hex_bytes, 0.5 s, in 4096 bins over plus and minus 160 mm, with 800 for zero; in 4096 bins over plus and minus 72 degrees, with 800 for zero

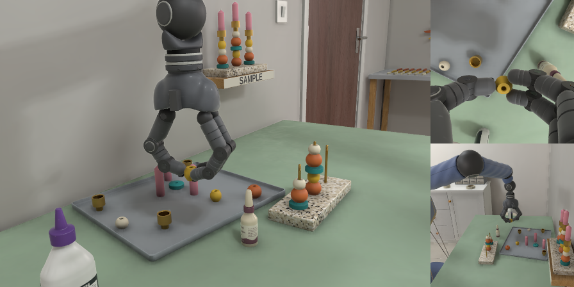R -52 227 612, 0 100 0, 95 0 -32, 14, tips 0 -20 158, 15 16 160, -15 17 160. Base. Camera 343, -1 27 96, 100 4 0

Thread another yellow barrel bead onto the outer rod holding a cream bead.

AE1C636888068056D7FFF8008008008008008008007EF7FC800800800
